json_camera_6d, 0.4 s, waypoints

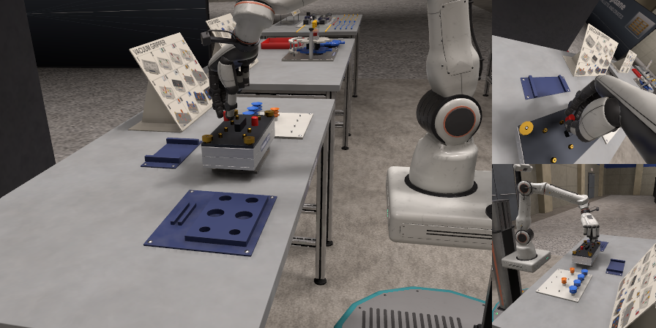R -49 -136 1250, 4 92 38, -44 -33 84, 6, tips 21 51 176, 34 79 179, 8 79 177, -14 61 80, -31 59 72. Base. Camera 468, -4 -93 -37
{"arm": {"position": [-0.049, -0.136, 1.250], "rotation": [-0.896, 0.201, -0.395, -0.442, -0.328, 0.835], "gripper": 0.006, "thumb": [0.021, 0.051, 0.176], "index": [0.034, 0.079, 0.179], "middle": [0.008, 0.079, 0.177], "ring": [-0.014, 0.061, 0.080], "little": [-0.031, 0.059, 0.072]}, "base": [0.000, 0.000, 0.000]}

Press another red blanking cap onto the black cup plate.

{"arm": {"position": [-0.052, -0.126, 1.245], "rotation": [-0.895, 0.198, -0.401, -0.445, -0.312, 0.839], "gripper": 0.000, "thumb": [0.024, 0.068, 0.171], "index": [0.031, 0.069, 0.175], "middle": [0.008, 0.072, 0.174], "ring": [-0.014, 0.061, 0.079], "little": [-0.030, 0.058, 0.073]}, "base": [0.000, 0.000, 0.000]}
